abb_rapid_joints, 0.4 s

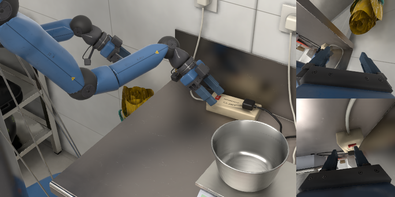R joints -27 24 73 -45 -75 68, 663 -91 60, 62 -45 -64, 60 80 1, 52. L joints -20 -27 134 -3 -59 20, 408 106 88, 71 -22 -67, 9 97 -22, 94. Torso joints 705. Camera 336 -1209 962, 7 78 -62, 99 -13 -5
T_ROB_R: MoveAbsJ [-26.9,23.8,73.2,-45.3,-74.7,67.8], vmax, fine, tool0;
T_ROB_R: g_MoveTo 51.8;
T_ROB_L: MoveAbsJ [-20.0,-27.5,134.4,-2.7,-58.9,20.4], vmax, fine, tool0;
T_ROB_L: g_MoveTo 94.0;
Set_torso [704.6];

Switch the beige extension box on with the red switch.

T_ROB_R: MoveAbsJ [-26.9,24.3,76.6,-44.4,-78.0,64.4], vmax, fine, tool0;
T_ROB_L: MoveAbsJ [-20.0,-27.4,134.4,-2.8,-59.0,20.5], vmax, fine, tool0;
